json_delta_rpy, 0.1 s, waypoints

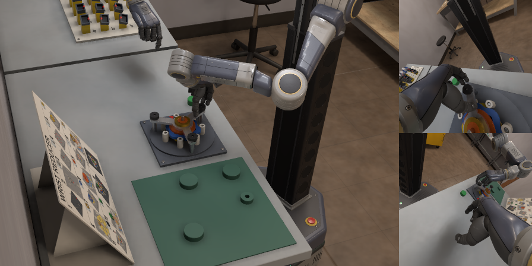R 340 -334 132, -1 0 -100, -1 100 0, 40, tips 15 9 124, 15 84 125, 6 43 74, -10 40 66, -21 39 60. L 388 -5 76, 0 -1 -100, 92 39 -1, 54, tips 18 -5 124, 24 -74 125, 6 -74 125, -10 -40 64, -21 -39 60. Base. Camera 1350 1068 1125, -52 -58 -63, -77 64 4

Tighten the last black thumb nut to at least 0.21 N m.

{"right": {"position": {"x": -0.7, "y": -0.8, "z": 0.4}, "rotation": {"roll": 0.1, "pitch": -0.5, "yaw": 0.1}, "grip": 0.41, "thumb": {"thumb_x": 0.0, "thumb_y": 0.1, "thumb_z": 0.0}, "index": {"index_x": -0.5, "index_y": 0.3, "index_z": -0.1}, "middle": {"middle_x": 0.2, "middle_y": 0.1, "middle_z": -1.0}, "ring": {"ring_x": -0.1, "ring_y": 0.0, "ring_z": -0.4}, "little": {"little_x": -0.1, "little_y": 0.4, "little_z": -0.4}}, "left": {"position": {"x": 2.3, "y": -1.8, "z": 16.1}, "rotation": {"roll": 0.3, "pitch": -0.2, "yaw": 0.2}, "grip": 0.44, "thumb": {"thumb_x": -2.6, "thumb_y": -12.2, "thumb_z": 0.1}, "index": {"index_x": 0.1, "index_y": -0.2, "index_z": -0.1}, "middle": {"middle_x": 0.1, "middle_y": 0.1, "middle_z": 0.1}, "ring": {"ring_x": 0.0, "ring_y": 0.0, "ring_z": 1.7}, "little": {"little_x": 0.3, "little_y": -0.5, "little_z": 0.0}}, "base": {"forward": 0.1, "left": 0.0, "turn_left": 0.0}}
